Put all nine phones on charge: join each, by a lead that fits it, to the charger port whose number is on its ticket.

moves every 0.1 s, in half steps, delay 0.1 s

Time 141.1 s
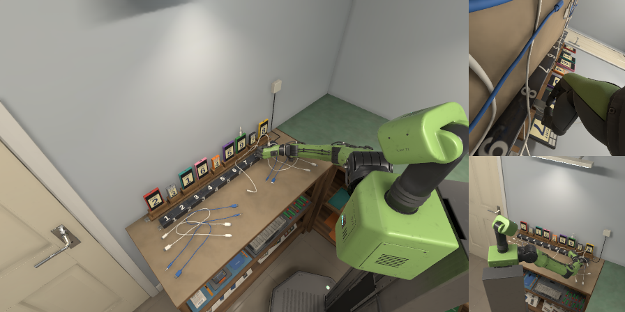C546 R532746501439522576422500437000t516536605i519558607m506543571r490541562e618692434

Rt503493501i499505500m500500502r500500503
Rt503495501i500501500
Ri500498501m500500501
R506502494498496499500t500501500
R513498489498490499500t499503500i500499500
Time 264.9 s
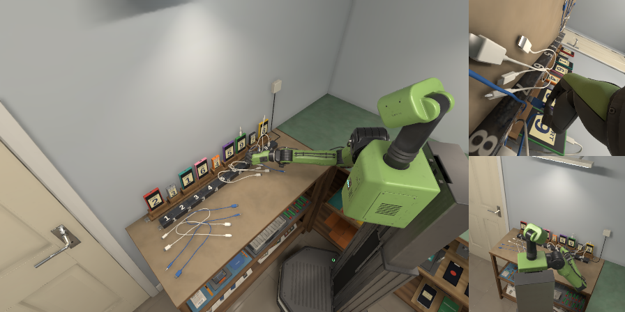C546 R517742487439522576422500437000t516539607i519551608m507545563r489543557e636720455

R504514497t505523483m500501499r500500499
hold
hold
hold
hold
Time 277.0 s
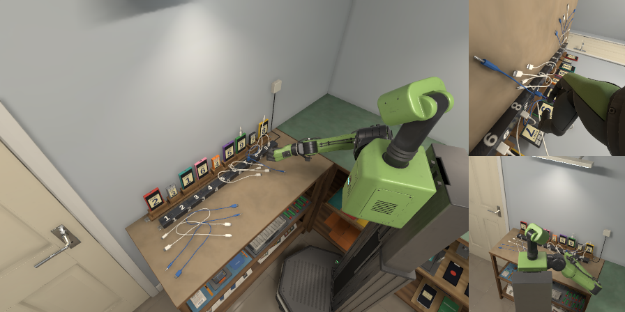C546 R547735484448540576421512440010t518530606i517564608m506544574r490540566e663701468

R498488499490482504500t500505498i501494497m500500499r500500499
R494482498481470503500t500501500i500498499m500500501r499500500
R492478494477462499500t500506498i501494498m500500498r500500498
R492476493471458492500t500499501i500500501m500500501r500500501
R493474491467460486500t500504499i500496499m500500499r500500499
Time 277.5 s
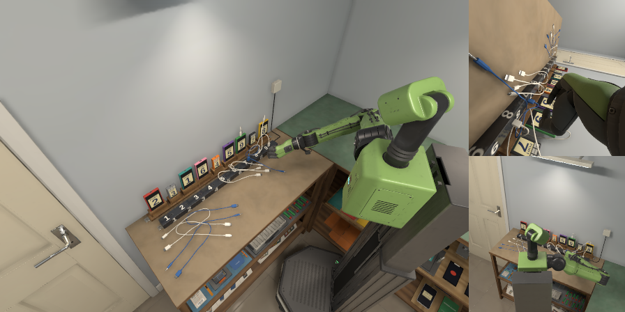C546 R546731482433549556437501423003t518534605i518559606m506544573r490540565e661682481

R495470491466462477500t500498502i499503502m500500502r500500501
R499466493466464471500r500500501
R502462494466468462500
R507460494469472455500
R509458495474478448500
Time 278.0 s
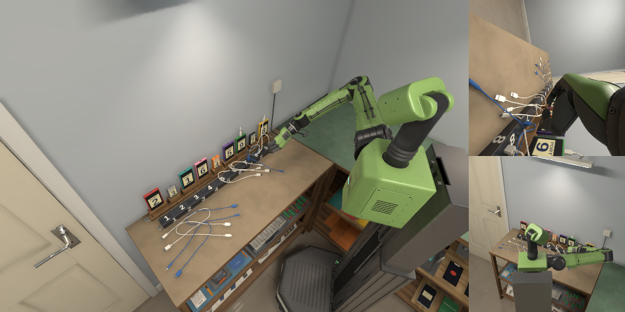C546 R546724479437576516462488408005t518532607i518561608m506544574r490540566e642648494

R509458493480482444500
R507458492486488440500
R505462493491492438500
R503466493496496436500
R499470491500500437500
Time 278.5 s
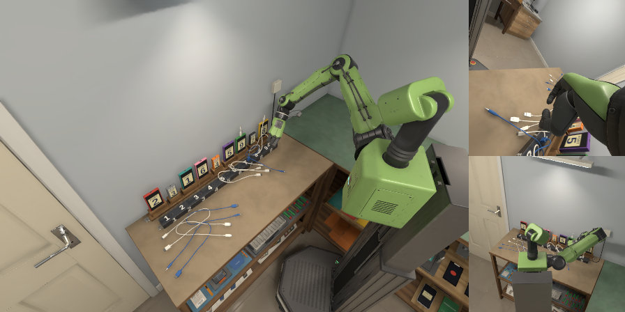C546 R549715477482598497468492406006t518532607i518562608m506544575r490540566e615621490

R497476492503502450500
R496484494504502465500
R500492496501500481500
R503496499500500494500
hold
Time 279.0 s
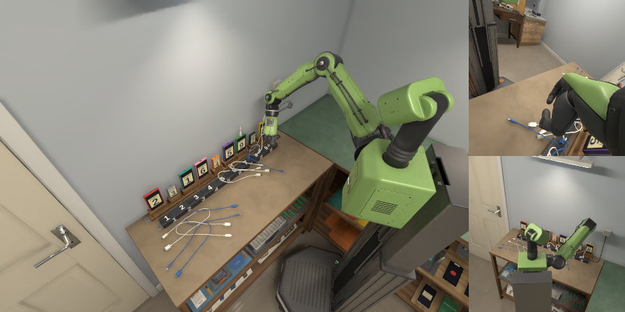C546 R550710475516599499467504406006t518532607i518562608m506544575r490540566e595613480

R500500500
hold
R498506499e500508500
R500518500e500520500
R500534500e500534500
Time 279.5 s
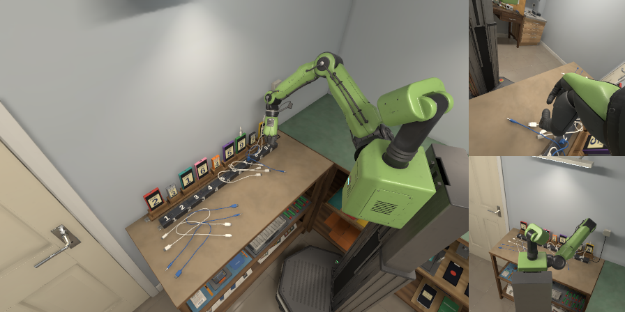C546 R550711475516599499467504406006t518532607i518562608m506544575r490540566e595613480

R500546500e500544500
R500556500e497552501
R498556499e497550501
R498554499e497550501
R498550499e500548500
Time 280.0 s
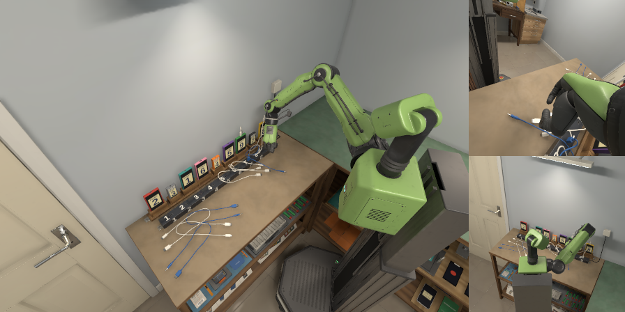C546 R550724475515599499467505406006t518532607i518562608m506544575r490540566e595625481

R500548500e500548500
R498548499e500546500
R498546499e500546500
R498548499e500546500
R498548499e500548500
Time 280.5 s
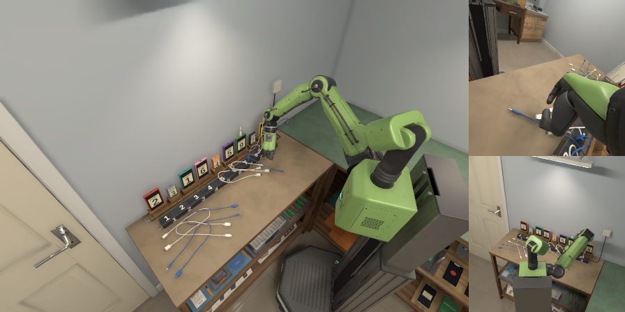C546 R550738475515599499467505406006t518532607i518562608m506544575r490540566e595639480

R498546499e500546500
R498538499e503544499
R500526500e503532499
Re501516503
hold
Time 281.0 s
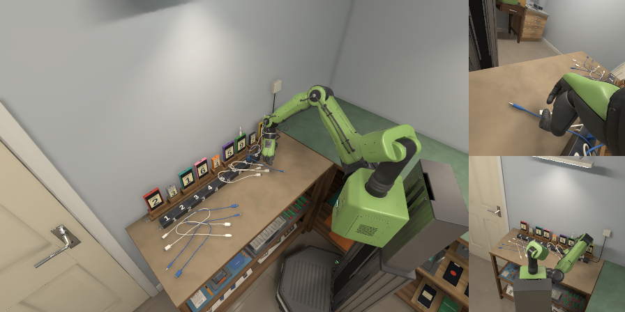C546 R550746475516599499467504406006t518532607i518562608m506544575r490540566e595648480

hold
hold
hold
R506530496502500501500
R513554495504500500500
R510544496
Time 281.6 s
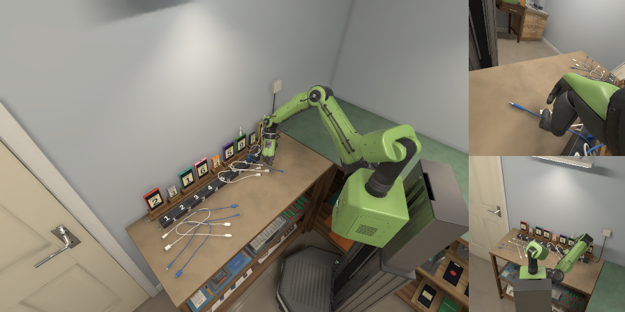C546 R551750475515599500467505406006t518532607i518562608m506544575r490540566e594651481

R503518499
R501502498
hold
hold
hold
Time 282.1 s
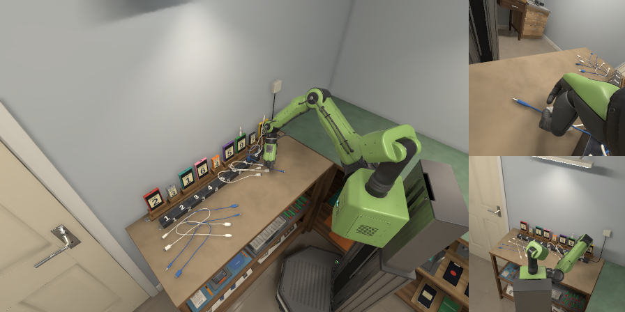C546 R552753475516599501467506406006t518532607i518562608m506544575r490540566e594652481

R520516493494496500500
R538532485487492499500
R540536486488494497500
R527528492493498497500
R515520495
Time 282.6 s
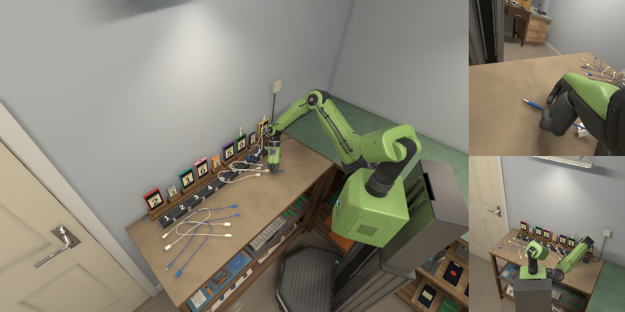C546 R558759472517598495470500405006t518532607i518562608m506544575r490540566e595655484

R508516497500500500500
R503512497
R501508498501500503500
hold
R498502499
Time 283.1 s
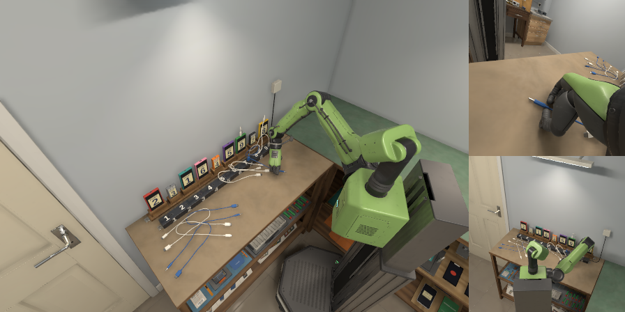C546 R560762472516599495470500405006t518532607i518562608m506544575r490540566e596658485

hold
Rt500505500i501495500
hold
Ri501495500
Ri501495500
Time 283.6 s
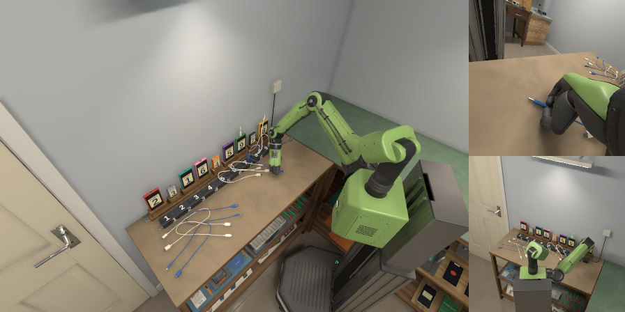C546 R560763472516599495470500405000t518536607i519557608m506544574r490540566e596658485

Ri500495500
Rt500501500i500495500
Rt500501498i500496498
Rt501511494i502489493m500500497r500501498
Rt502519488i504482487r500500497
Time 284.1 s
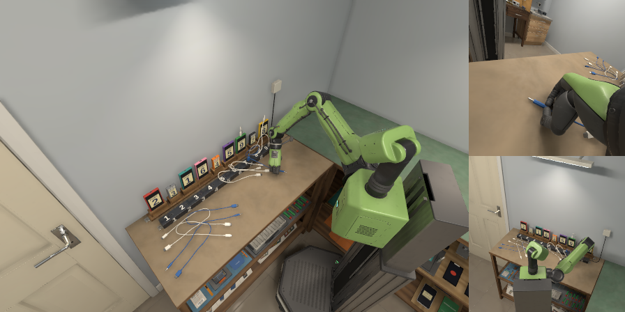C546 R560762472516599495470500405000t518537606i519553608m506544574r490540566e596658485

Rt503520487i504482486m500500497r500500497
Rt503519488i504483487m500500497r500500497
Rt502515491i503486490m500500497r500500497
R500496500501500498500t501510495i502490494m500500497r500500497
R500490500499500497500m500500497r500500497
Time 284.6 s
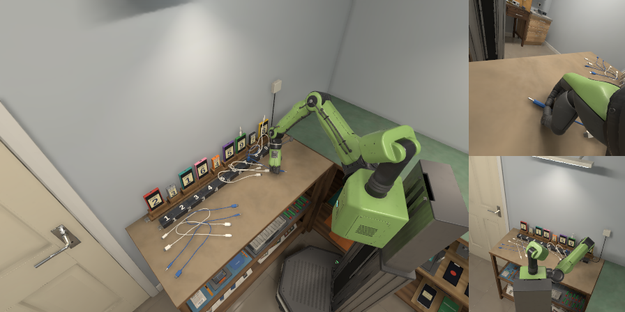C546 R560763472516599495470500405000t517538606i519551608m507544569r490540561e596658485

R500480500496500494500m500500497r500501497
R500472500493500491500t501509496i502491495m500500497r500501497
R497464501492500488500t501506497i501494497m500500497
R497464501492500488500t501504498i501495498m500501500r500501501
R500472500495500491500i501495497m500500502r500500502
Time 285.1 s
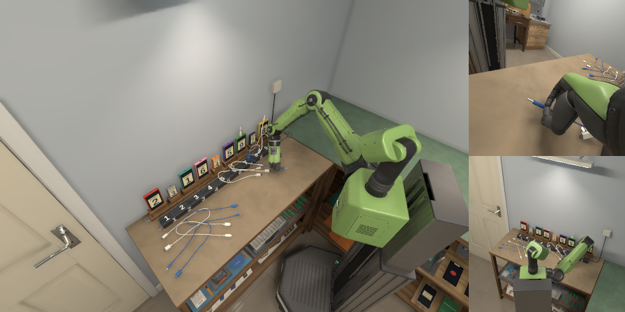C546 R560755472524597490470497405000t517537607i519551609m507544565r490541557e595656483

hold
R501494498m500499503r500500502
R501500498498500499500r500500502
Rt501506497
Rt501507497i502494496m500501500
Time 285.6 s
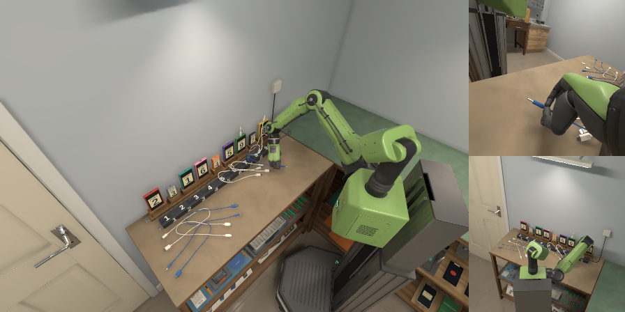C546 R560753471526596488470496405000t517537607i519551608m507543568r490542560e594655483

Rt501507496m500501499r500500499
Rt501508496i501493495m500501498r500500498
hold
Rt501509495i498492495m500500498r500501498
hold
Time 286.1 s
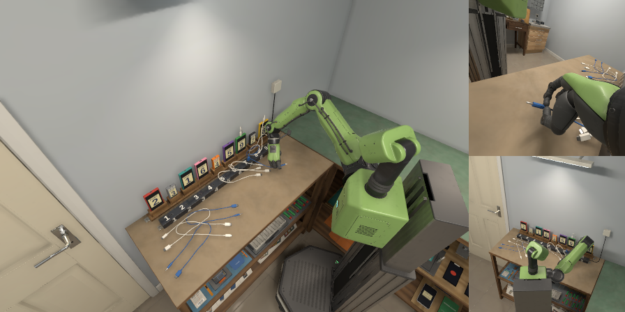C546 R560753472526596488470496405000t518538607i523551608m507544566r490542559e595655483

R500518500504500500500t501510494i498491494m500500498r500501498
R501550498513498501500
R501556498514498502500t501509495i499492494
R500534500t501503497i499498496m500499504r500499504
R500508500t501496500i498508499m500500506r500497507
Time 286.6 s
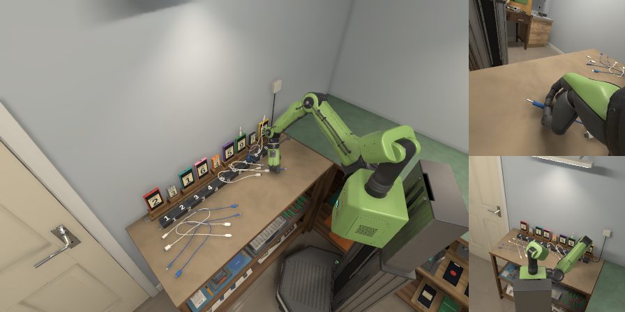C546 R560762472525597495471502404000t517538607i520551608m507544564r490543557e591658483

Rt501494500i498510500m499501507r500498508
Rt500493501i498511501m499500506
Rt500497501i499505501m500499504r500500503
Rt500499500
Ri500499500m500500501
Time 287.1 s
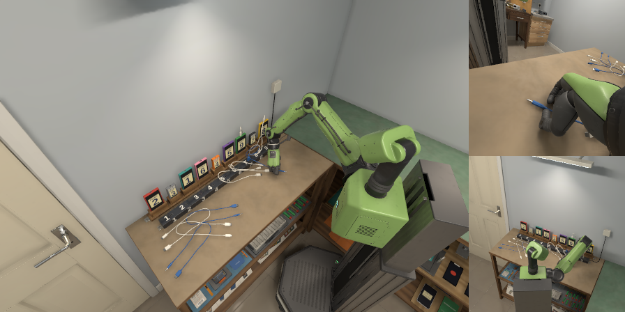C546 R560762472525597495471503404006t517532607i518563608m506543574r490540566e591658483

R500494500
R496486500
R488474504
R475466507504500502500
R468466509508500501500
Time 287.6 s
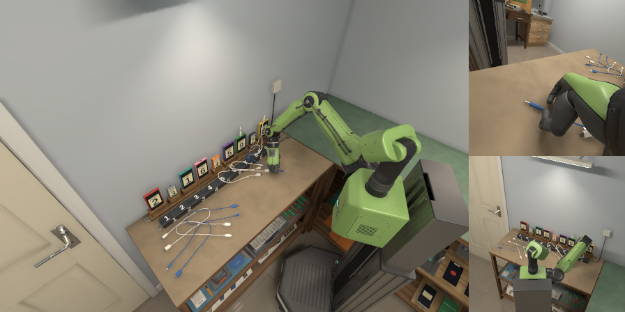C546 R558758472525597496471503404006t517532606i518562608m506544574r490540566e591656482

R467472508510500502500
R474484505509500499500
R486492503
hold
R499500502499500502500
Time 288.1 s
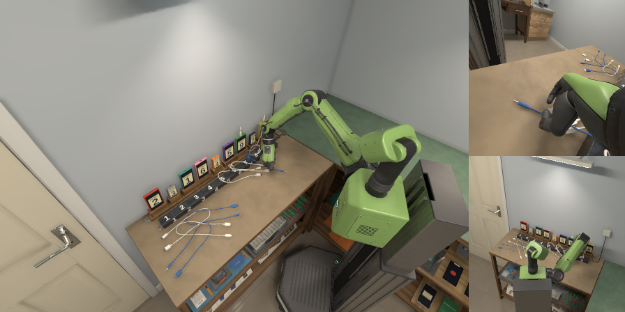C546 R552753474525597502471510405006t517532606i518562608m506544574r490540566e588652479

hold
hold
hold
R521516496491500507500
R541532495484502513500
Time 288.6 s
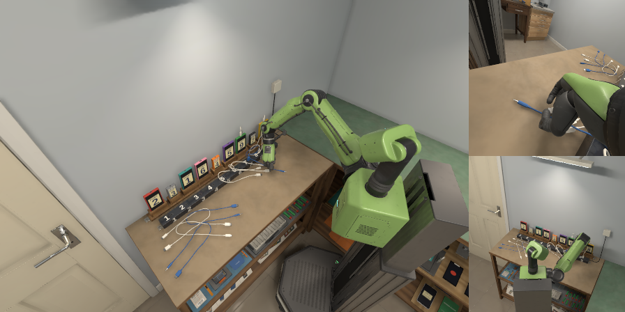C546 R553754474522597500471507405006t517532606i518562608m506544574r490540566e590652480

R544536494485502509500
R528530494493500501500
R514522493
R504516495500500500500
R503510499
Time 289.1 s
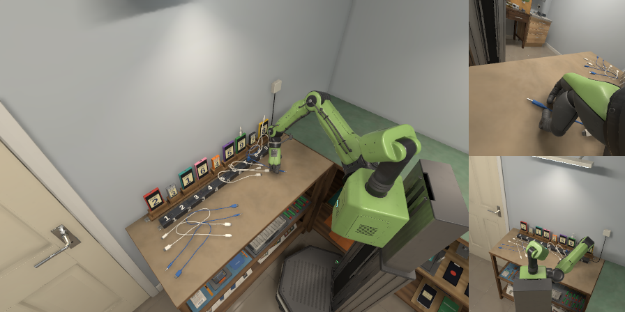C546 R560761472519598494470500405006t517532606i518562608m506544574r490540566e595657484

R502508501501500503500
hold
R498502499
hold
Rt500505500i501495500
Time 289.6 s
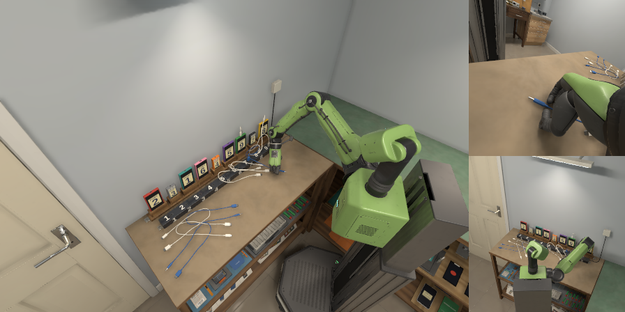C546 R560763472518598494470500405006t517532606i518562608m506544574r490540566e595658485

hold
Ri500495500
Ri500495500
Rt500501500i500495500
Rt500501500i501495500
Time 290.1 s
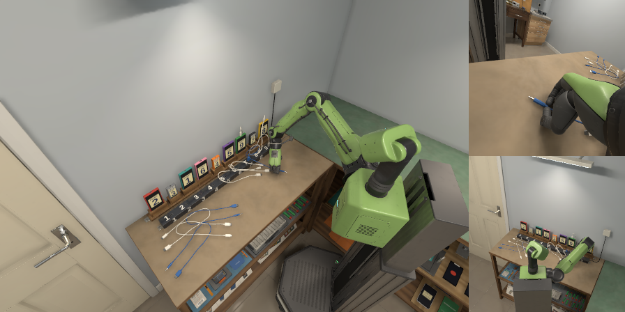C546 R560762472518598494470500405000t517537606i519555608m506544574r490540566e595658485

Rt500502500
Rt501502499i501496498
Rt501504498i501495497m500500498r500500498
hold
Rt500504498m500500498r500501498
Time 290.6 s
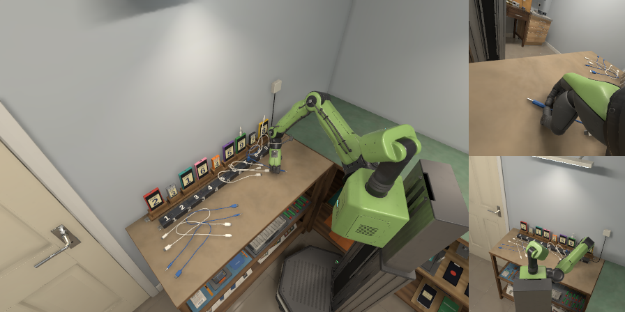C546 R560763472517598494470500405000t518537606i520552608m506544573r490540565e595658485

Rm500500498
R500498500r500500499
R500492500497500497500
R498480499496500494500
R498470499493500491500
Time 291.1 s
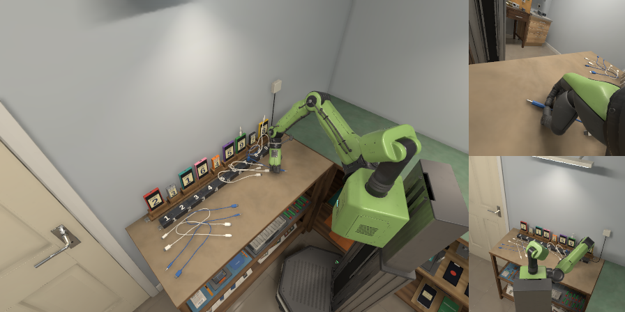C546 R560761472519598493470499405000t518538606i520552608m506544571r490540563e595658485

R498464499492500488500
R500464500492502488500
R500472500495500491500
R500486500
R500494500499500497500
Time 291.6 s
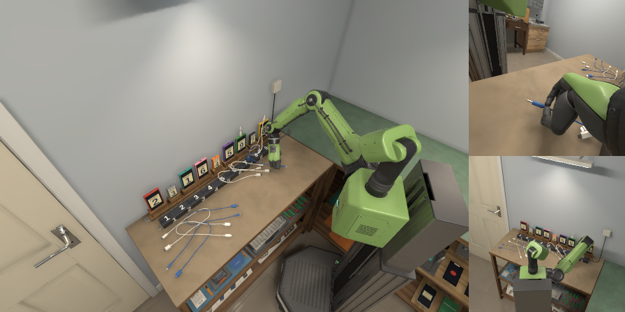C546 R560754472527596488470497405000t518538606i520552608m506544571r490540563e594655483

hold
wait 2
R500496500
R500484500e502484501
R500466500e502466501
R501450498e502452501
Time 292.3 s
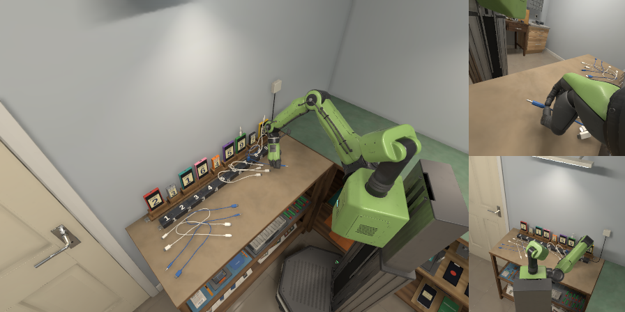C546 R560752472528595488469496405000t518538606i520552608m506544571r490540563e594654483

R501444498e503450499
R501446498e502450501
R500458500e500456500
R500474500e499468502
hold
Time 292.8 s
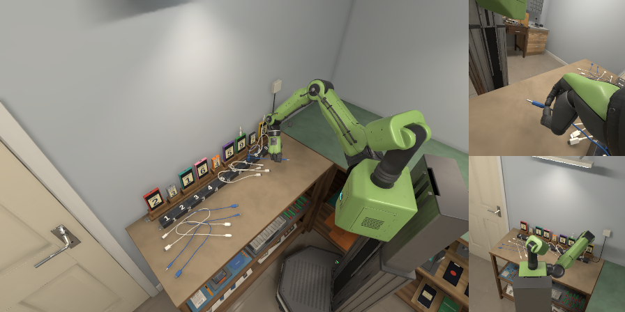C546 R560739472527595488469496405000t518538606i520552608m506544571r490540563e594642483

R500498500
R500500500
hold
hold
R494490508498502514500
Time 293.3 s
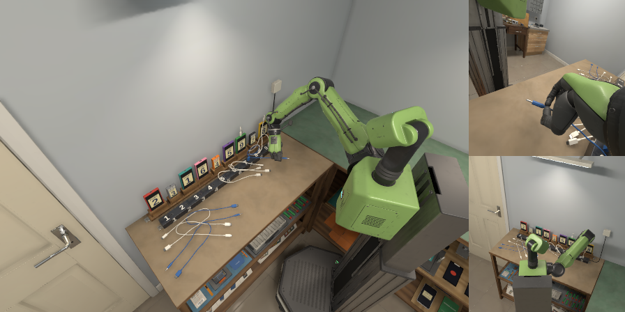C546 R560738472527595488469497405000t518538606i520552608m506544571r490540563e594640483

R488480519499504530500
R482470529498508547500
R476464533499508556500
R470462535501510561500
R466464536503510562500
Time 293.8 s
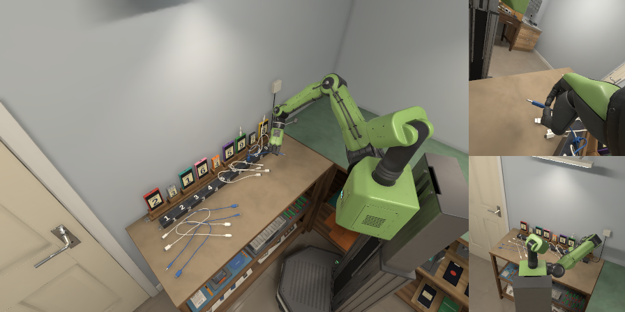C546 R553731479487598486468483407000t518538606i520552608m506544571r490540563e614642489

R462468534507512561500
R460470533512512561500
R454472533517516559500
R450474532522518557500
R448476533526522552500
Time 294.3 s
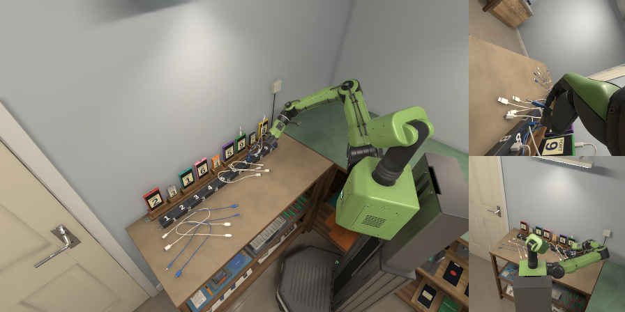C546 R541722489439579502468477408000t517538606i520552608m506544571r490540563e635654493

R449476531530526549500
R450476532534528544500
R457476530536532539500
R464476531536534534500
R472474527534536529500i500495498
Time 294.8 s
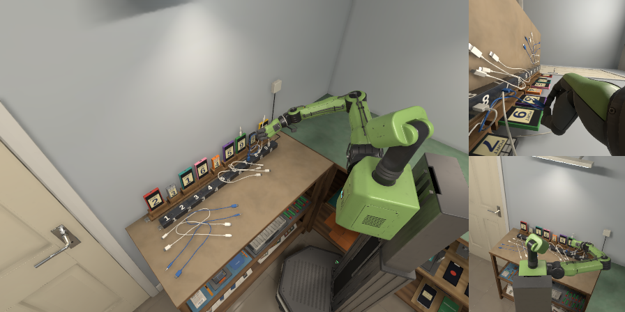C546 R529716497420549535453487412000t517538606i520552608m506544571r490540563e644666493

R480472528531538524500t501504498i501495497r500500499
R489468528530540521500t501505497i501494496m500500499
R496466526527540518500t501506497i501494496
R501464529524542516500
R506470533520546515500t501508496i502493495m500500499r500501499
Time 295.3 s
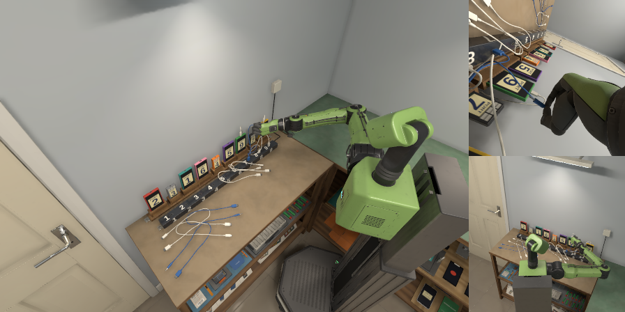C546 R526707506432521570428497431000t517538606i519552608m506544570r490540562e648683491

R506484537516546513500
R497522540510540506500t501509495i501491494m500500499
R484556539504530502500
R478570528499518497500
R479556515499508497500t503510494i502490494m500500499r500500498
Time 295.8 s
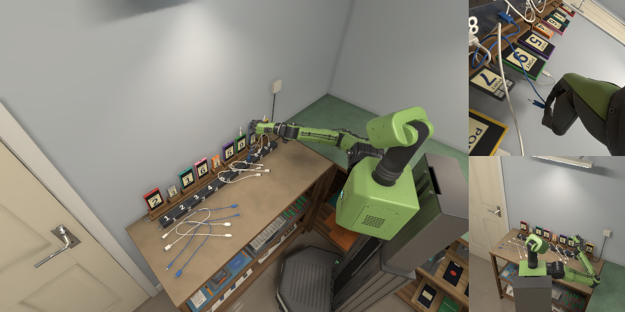C546 R526712517459510591409498459000t515538606i519551607m506544569r490541562e639720479

R489532506t503511494m500501498r500500497
Rt503510495m500500497
Rm500500497r500501497
Rm500500497
Rr500501498
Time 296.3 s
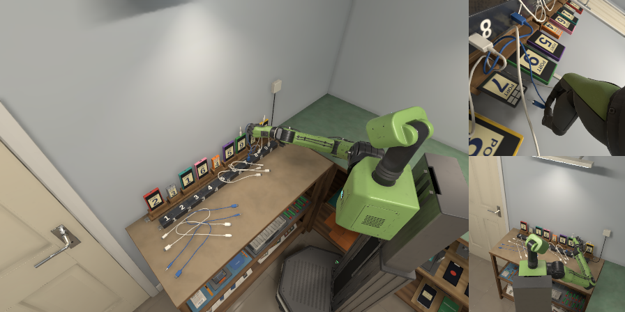C546 R524716518460511591408498460000t515538606i519551608m506544565r490542558e636724476

R500500500
Rm500501499
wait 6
R498500504499500502500
R494500508498498504500
R491502511498498504500
R492504510498500504500
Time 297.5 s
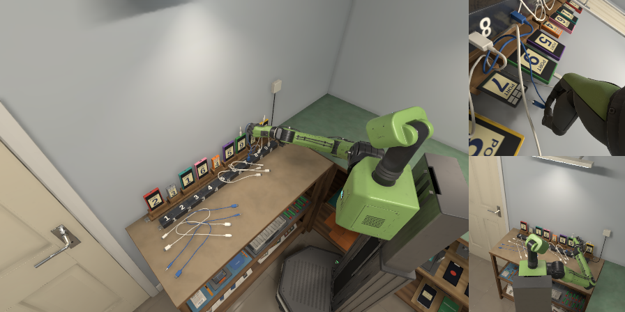C546 R524716519459511591409497459000t515538606i519551608m506545563r490543556e636724476

R493504506
hold
hold
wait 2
R500502500
R498506499
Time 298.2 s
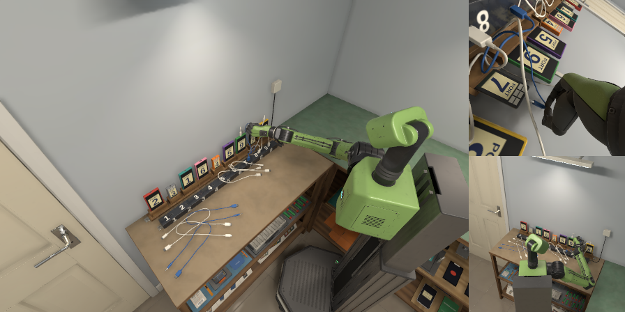C546 R523717520459511591409495460000t515538606i519551608m506545563r490543556e635725475

R498510499
R500510500
R503508499499500497500
R506506496
R507502494499500497500
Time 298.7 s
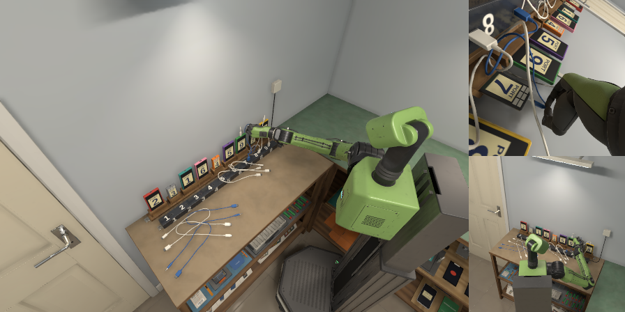C546 R523719520459511591409496460000t515538606i519551608m506545563r490543556e635726474

R507502494
R505502498
R503504499500498500500
hold
R500502500500500500500
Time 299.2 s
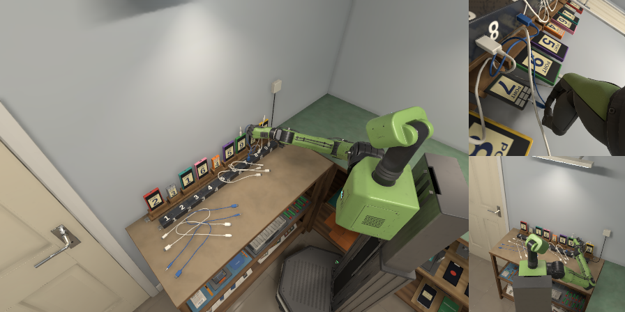C546 R524720519459512590409497459000t515538606i519551608m506545563r490543556e637725475

hold
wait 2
R501502498
R501506498
R501510498498500499500
R500512500
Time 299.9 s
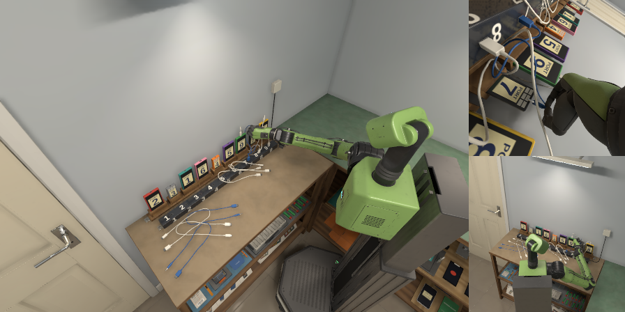C546 R524721519459513590409497459000t515538606i519551608m506545563r490543556e637725475

R502512501
R502512501501500498500
R502512501
R500512500
R500512500498498499500
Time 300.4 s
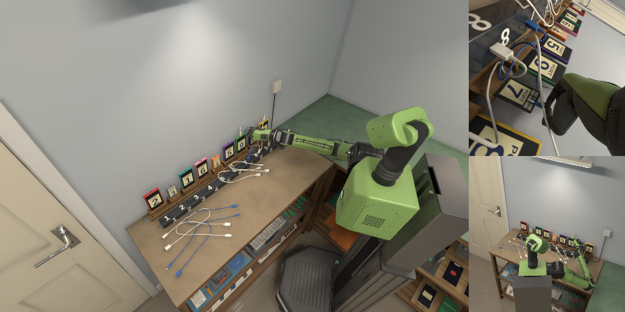C546 R524724519459514590409498459000t515538606i519551608m506545563r490543556e637727474

R500512500
R500512500
R498514499
R498512499
R499508502t504513493i503489492m500500499
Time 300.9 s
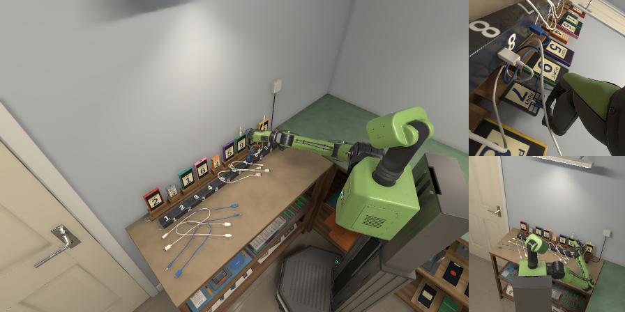C546 R524727519458514590409498458000t515538606i519551608m506545563r490543556e637727473

Rt504515492i503487491
Rt505517490i504485489
Rt505519488i504483487
R499498502t505518489i504484488m500500501
R500484500t504515492i503487491
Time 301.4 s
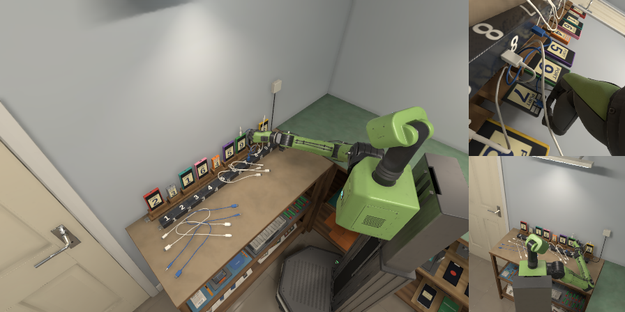C546 R524728519458515590409498458000t515538606i519550608m507545562r490543556e637728473

R500470500502500501500t503512494i502489493m500499502r500500501
R500458500503500503500t503509496i502492495m500499503r500499502
R498456499503502503500t503506497i501494496m500499503r500499503
R497462501503502503500t503505498i501495497m500500503
R497474501t503506497
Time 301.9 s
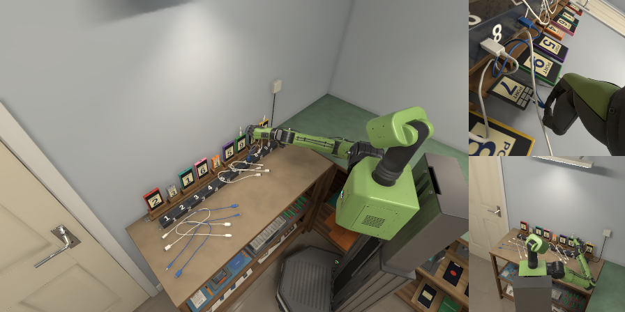C546 R524719519459513590409497459000t515538607i519551608m507544566r490542559e638724475

R497486501i501494496
Rt503507496i502493495
R498498499500500500500
Rt503509496i502492495m500500499r500500499
hold
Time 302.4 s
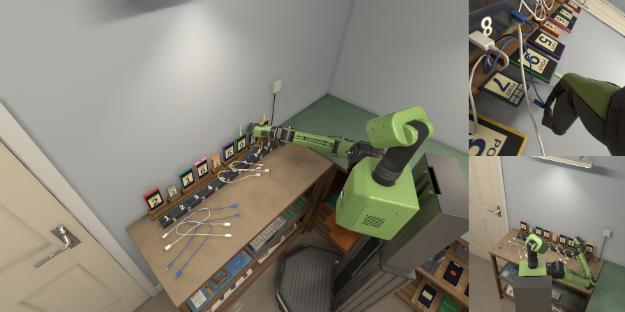C546 R524717519459511590409496459000t515538607i519551608m507544567r490542559e637723476

Rt503510495i502491494m500500498r500501498
hold
Rt503511494i502490493m500501498r500501498
R497498501502498501500
R490498504511494500500
R484498508520492499500
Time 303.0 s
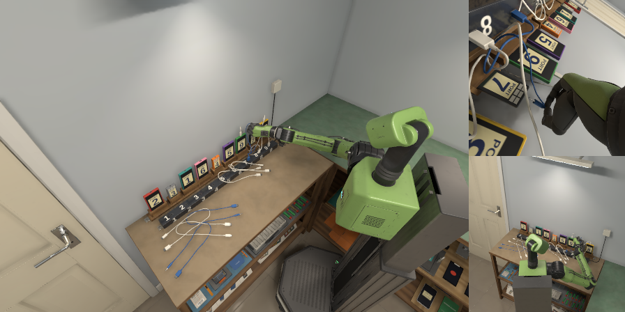C546 R524717519458510590409496458000t516538607i520551608m507545564r490543556e637723476

R485502509517494501500m500500499
R491502507
hold
hold
R500500500
hold
